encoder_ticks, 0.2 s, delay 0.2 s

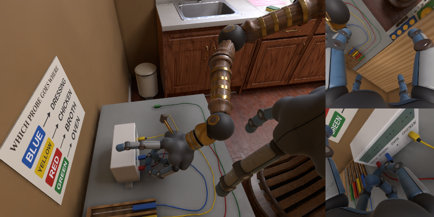R joints 24 67 -98 88 13 -70 -94, 895 -25 915, 80 -6 -59, -59 5 -81, 96, tips 0 -142 158, 9 4 175, 0 -26 114, -10 3 174. L joints 47 97 -79 106 100 -98 59, 659 198 1189, 1 -2 -100, -100 2 -1, 195, tips 0 110 179, 110 0 179, 0 -110 179, -110 0 179. Torso joints 362. Camera 875 302 1505, -10 -70 -70, -98 19 -5
2318,2815,929,3045,2194,1251,982,96,0,-142,158,9,4,175,0,-26,114,-10,3,174,2578,3153,1152,3249,3182,938,2723,195,0,110,179,110,0,179,0,-110,179,-110,0,179,362

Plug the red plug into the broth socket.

2319,2811,926,3051,2184,1245,988,96,0,-142,158,-4,-1,166,0,-26,114,5,0,166,2579,3154,1153,3251,3182,938,2725,195,0,110,179,110,0,179,0,-110,179,-110,0,179,362
